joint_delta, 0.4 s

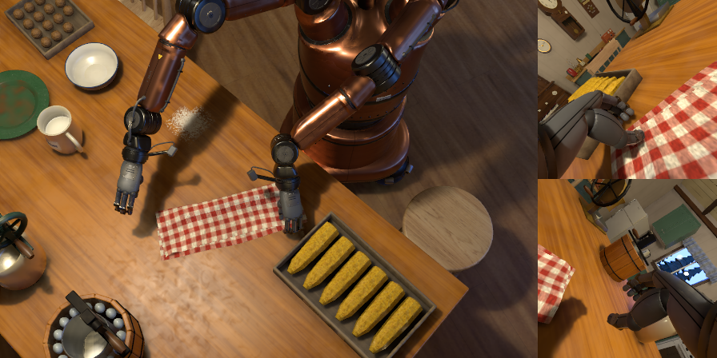R joints 58 47 17 67 -109 -11 61, 552 -645 918, 33 -21 -92, 91 -20 37, 44, tips 12 11 104, 17 68 105, 3 68 105, -10 68 102. L joints -33 97 25 39 82 -57 -72, 589 -259 820, 18 -14 -97, -94 -31 -13, 29, tips 13 -19 105, 18 -60 105, 3 -60 105, -11 -60 102. Torso joints 98. Camera 1134 -296 2418, -39 0 -92, 3 100 -1

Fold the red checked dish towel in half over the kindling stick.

R500500500500500500500501t500500500i500500500m500500500r500499500 L501503499493498504492501t500500500i500500500m500500500r500500500
